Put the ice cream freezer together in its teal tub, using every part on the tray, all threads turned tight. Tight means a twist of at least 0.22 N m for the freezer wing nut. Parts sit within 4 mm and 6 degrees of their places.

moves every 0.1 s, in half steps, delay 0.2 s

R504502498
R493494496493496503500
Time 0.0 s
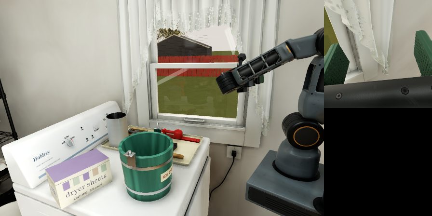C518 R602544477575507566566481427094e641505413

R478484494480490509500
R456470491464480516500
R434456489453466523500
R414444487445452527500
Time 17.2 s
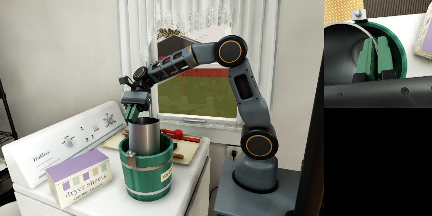C518 R470569415476569432405498532005e563509415

R504580500505502496500
R504560500
R506540499
R506524499
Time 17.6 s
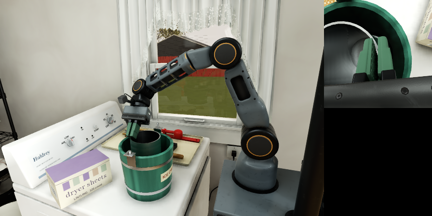C518 R470584416476574436406498533005e558511417

R506510499
hold
hold
R503500499
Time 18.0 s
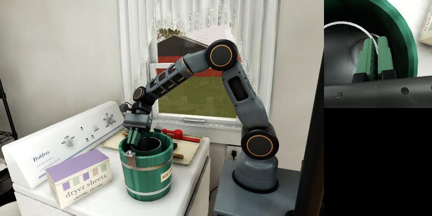C518 R470589416476573436406498533005e557512417

hold
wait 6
R506500499498500499522
R504502498500500500500
hold
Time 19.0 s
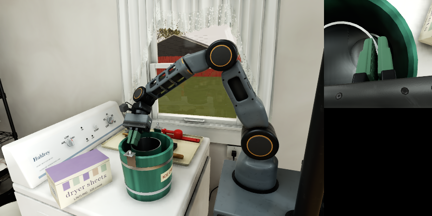C518 R470589416477573436406499533005e557512417

hold
hold
hold
hold
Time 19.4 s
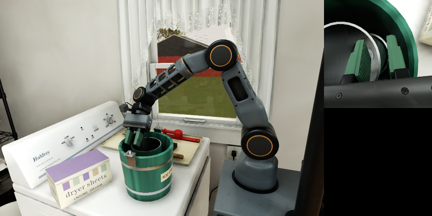C518 R470589416477574436406499533027e557512417

R505490503
R507476511
R514460527504506500500
R518450544506514499500
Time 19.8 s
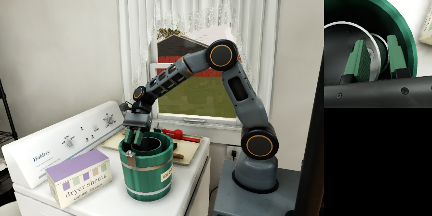C518 R470585418476574437406499533027e558511417

R522454563510526499500
R524468583512540500500
R523486604515552502500
R521502621517560503500
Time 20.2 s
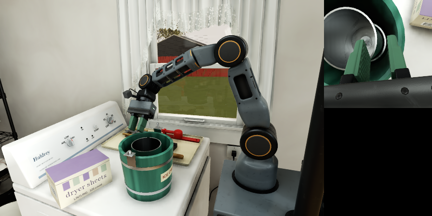C518 R474577431466578447414496550027e567508416

R519518629515566507500
R516528630513566510500
R513536631510566514500
R512542629509564515500
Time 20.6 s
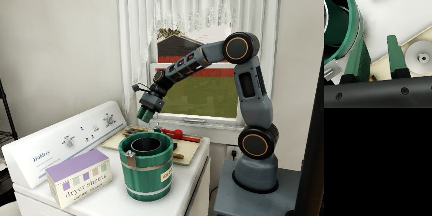C518 R478579458444579477446486583027e572507417

R513548628506564518500
R512552625503562521500
R509558618502556520500
R507562610500552519500
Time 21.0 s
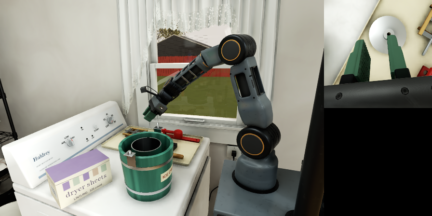C518 R479588486430571509491479597027e569509424

R504564599499546516500
R505566588500540514500
R501568574501534510500
R498568560500528507500
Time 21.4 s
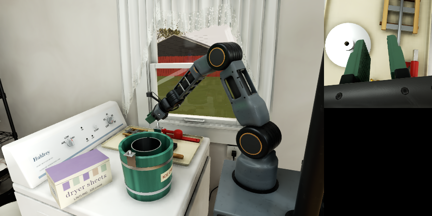C518 R480601508429562533527481594027e562516437

R495560539501520506500
R495550520501510503500
R496532507
R500514500
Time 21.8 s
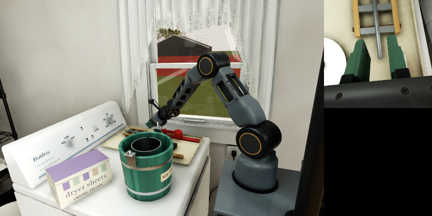C518 R479613518432559544542482589027e555524445

hold
R503504495
hold
R499514497
R496528500501500503500
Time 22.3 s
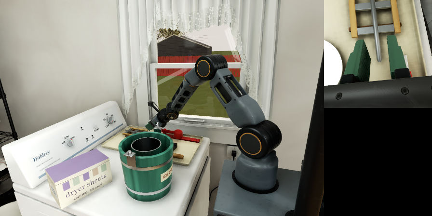C518 R478614519432559544542482589027e555525446

R492540502
R491546504
R493542503
R497532501
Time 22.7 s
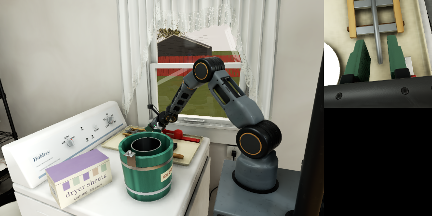C518 R476620519432558544542482589027e551530450

R501516498
R502506497
hold
hold
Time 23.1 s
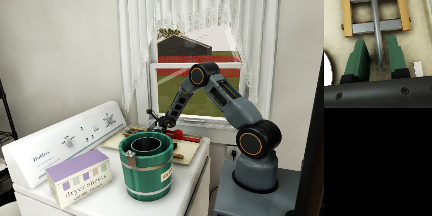C518 R475626520432558544542482589027e549532451

R504502498500500500473
hold
hold
hold
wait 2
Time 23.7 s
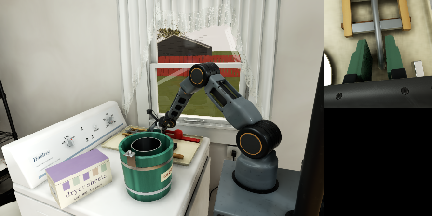C518 R475626520432558544542482589010e549532451

hold
R502490497
R502472497500498500500
R505444489504494500500
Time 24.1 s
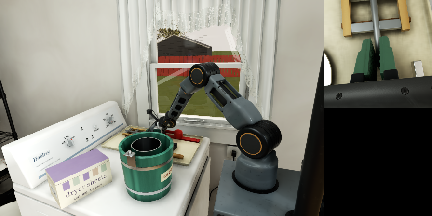C518 R475626520432559544542482589009e550532451

R508420479508488498500
R508400460518476494500
R510392443527466491500
R509392428534458486500
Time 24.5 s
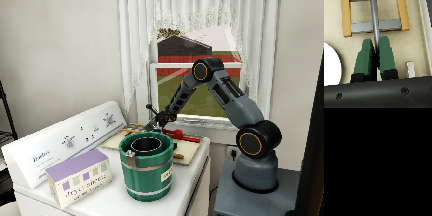C518 R476612517430558541535478591009e556523444

R509396421540454485500
R510398415544450482500
R511402410548448480500
R509406409549448481500
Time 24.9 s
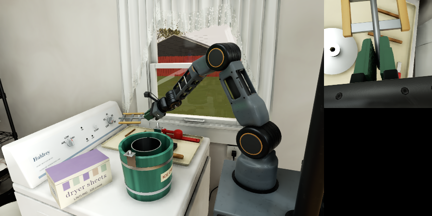C518 R477589502425557534503451587009e567511427

R510408408552446480500
R511414406554446482500
R511418406554448482500
R509424406554448482500
